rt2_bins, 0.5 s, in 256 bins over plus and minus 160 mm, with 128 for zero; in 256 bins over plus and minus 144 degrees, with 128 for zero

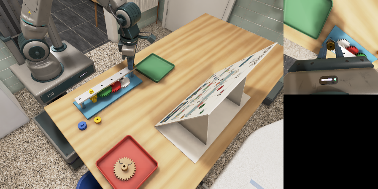R 455 235 88, 0 2 -100, 59 -81 -1, 25. Base. Camera 885 -177 617, -41 47 -78, 74 68 1

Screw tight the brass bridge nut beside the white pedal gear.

0 128 128 128 128 128 134 162 128 128 128
